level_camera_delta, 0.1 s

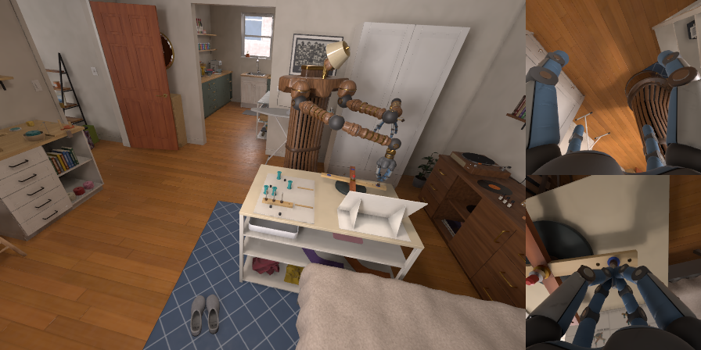R 938 845 1387, 1 100 0, 31 0 -95, 2, tips 0 -10 179, 11 1 179, 0 12 179, -11 0 179. L 1245 711 2050, 0 100 0, 6 0 -100, 195, tips 0 110 179, 110 0 179, 0 -110 179, -110 0 179. Base. Camera 1790, 3 53 85, 100 -6 0

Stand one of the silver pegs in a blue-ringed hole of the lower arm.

R500501501500500500498t500513492i482501490m500480488r517502490 L500500500 B500500500
